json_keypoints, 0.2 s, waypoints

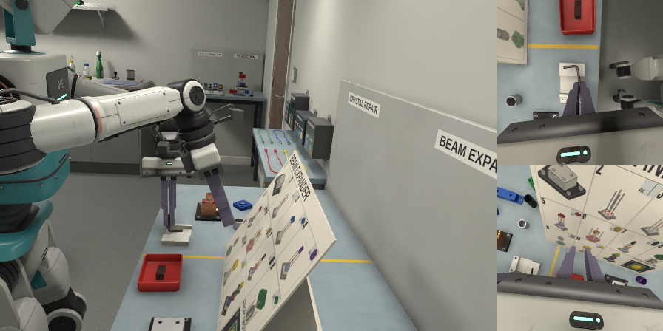R 522 -330 152, 34 0 -94, -1 -100 0, 24. L 409 -118 41, 0 -24 -97, -100 0 0, 4. Base. Camera 390 -1026 497, 23 92 -31, 97 -22 6
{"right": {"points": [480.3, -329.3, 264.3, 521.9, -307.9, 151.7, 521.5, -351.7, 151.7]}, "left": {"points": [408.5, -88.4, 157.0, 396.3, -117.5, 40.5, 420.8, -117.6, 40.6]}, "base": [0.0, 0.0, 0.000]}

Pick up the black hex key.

{"right": {"points": [480.5, -329.3, 264.4, 521.9, -307.7, 151.8, 521.3, -351.5, 151.6]}, "left": {"points": [407.9, -88.6, 177.7, 398.1, -117.6, 61.2, 418.6, -117.4, 61.3]}, "base": [0.0, 0.0, 0.001]}
